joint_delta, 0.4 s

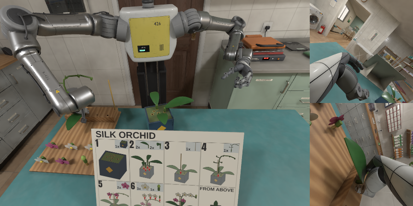R joints 94 64 -127 100 -79 92 -49, 402 -387 66, -56 10 -83, -16 -99 -1, 10, tips 15 32 134, 17 69 135, 6 47 80, -11 44 71. L joints -44 71 13 141 55 -1 86, 423 352 200, 34 -90 -26, -93 -36 0, 61, tips 12 -12 134, 25 -90 135, 6 -89 135, -11 -44 71. Torso joints 774. Base. Camera 1025 -40 593, -78 4 -63, 8 100 -5

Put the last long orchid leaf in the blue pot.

R500501500501499499501494t501505500i501496500m500500500r500500500 L500500500500500500500501t500500500i500500500m500500500r500500500 B500500500
